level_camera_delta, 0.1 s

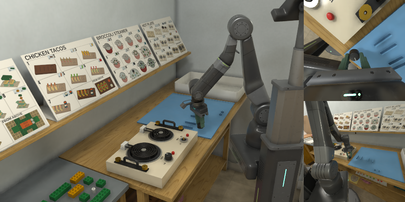R 241 743 1402, 13 99 7, -41 -1 91, 32. Base. Camera 830, -1 39 92, 100 3 0

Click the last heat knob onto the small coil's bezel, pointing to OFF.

R485492481499467500468
